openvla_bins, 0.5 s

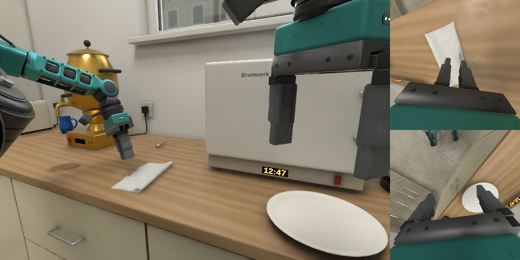R 127 16 218, 2 98 22, -33 -20 92, 94. L -210 76 646, 32 95 1, -61 20 76, 22. Camera 280, -2 -98 -22

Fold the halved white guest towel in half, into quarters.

128 128 128 128 128 128 255 131 116 105 152 189 153 70
